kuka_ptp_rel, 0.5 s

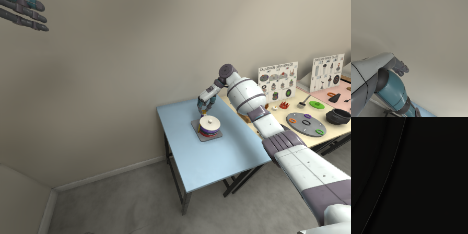R joints 62 32 -27 71 80 -101 -78, 748 -280 968, 0 0 -100, -14 99 0, 9, tips 17 39 154, 26 83 155, 8 55 87. L joints 75 61 -16 117 75 -86 108, 657 308 1469, 40 -79 -46, -76 -57 32, 119, tips 21 14 152, 30 -130 154, 6 -130 154. Torso joints 535. Base. Camera 152 -11 1516, 71 -10 -70, -13 -99 0

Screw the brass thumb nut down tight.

R: PTP_REL {A1 0.07, A2 -0.09, A3 -0.07, A4 -0.17, A5 -0.06, A6 0.04, A7 -0.06}
R: GRIP(16.9)
R: SET_thumb({thumb_x -6.9, thumb_y -16.8, thumb_z 2.9})
R: SET_index({index_x 1.6, index_y 16.0, index_z 2.6})
L: PTP_REL {A1 -0.02, A2 -0.02, A3 -0.02, A4 -0.07, A5 -0.02, A6 0.03, A7 -0.06}
